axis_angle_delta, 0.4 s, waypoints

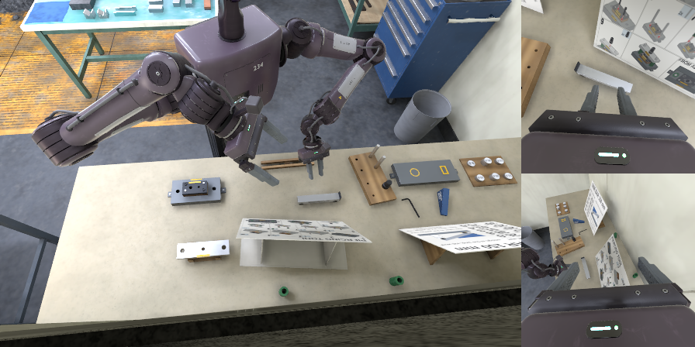R 451 -127 1415, 57 49 -65, 69 -72 6, 110. L 406 136 996, 57 -14 -81, -22 -98 1, 34. Base. Camera 682 -342 1922, -38 28 -88, 57 82 2

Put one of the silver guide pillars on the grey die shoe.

right position: 0.0 0.0 0.0
left position: -0.1 12.8 1.5; rotation: 0.12 -0.10 0.99 26.6
base: 0.0 0.0 0.0
